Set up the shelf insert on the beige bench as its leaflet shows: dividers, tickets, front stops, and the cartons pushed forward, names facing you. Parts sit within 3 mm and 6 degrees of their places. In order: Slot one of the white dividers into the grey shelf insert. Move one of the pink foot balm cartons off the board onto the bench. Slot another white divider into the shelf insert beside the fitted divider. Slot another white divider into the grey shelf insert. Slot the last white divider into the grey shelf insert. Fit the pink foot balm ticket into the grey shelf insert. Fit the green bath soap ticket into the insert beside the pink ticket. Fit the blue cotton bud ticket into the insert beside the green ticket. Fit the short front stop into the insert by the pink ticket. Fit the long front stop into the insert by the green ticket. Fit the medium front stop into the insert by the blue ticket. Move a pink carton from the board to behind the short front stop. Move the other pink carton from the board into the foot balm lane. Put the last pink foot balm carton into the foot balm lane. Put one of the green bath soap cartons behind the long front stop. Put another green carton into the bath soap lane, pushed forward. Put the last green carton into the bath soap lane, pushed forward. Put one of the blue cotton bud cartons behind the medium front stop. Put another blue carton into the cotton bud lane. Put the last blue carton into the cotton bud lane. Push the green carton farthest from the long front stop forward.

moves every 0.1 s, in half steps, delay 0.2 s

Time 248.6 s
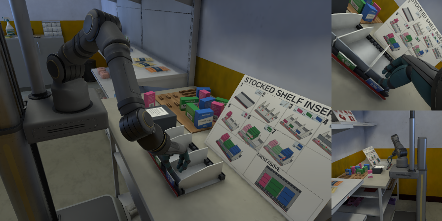C526 R509607378504600504591494541014t512526605i517553606m503552605e454516418

R559450613492484499500t500487500i500512500m500513500
R569454631490482497500t500487500i500513500m500513500
R572458639490482497500t500490499i500509499
R573460641488482496500
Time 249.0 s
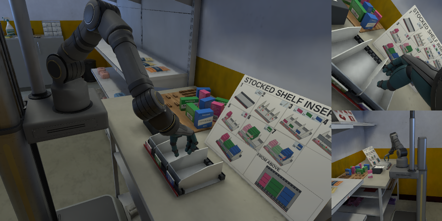C526 R519599396505600500587495548038t512514605i517565606m503565606e453509428

R573464645488482496500
R575466646488480496500
R575468646489480494500
R575470646489480494500
